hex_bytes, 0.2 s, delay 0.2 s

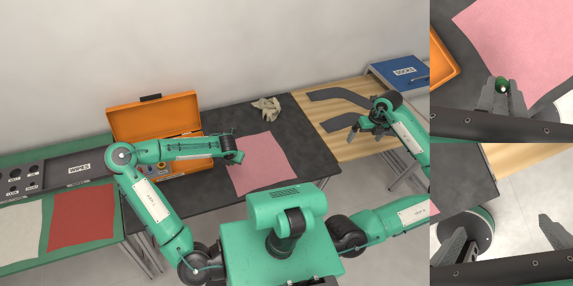R 610 908 715, 0 100 -1, 100 0 7, 110. L 72 1014 684, 16 93 33, 90 0 -43, 18. Base. Camera 1142, 0 79 61, 100 0 0

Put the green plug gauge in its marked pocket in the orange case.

80080080080080080000070D5427A08757F06D1FFB800800800
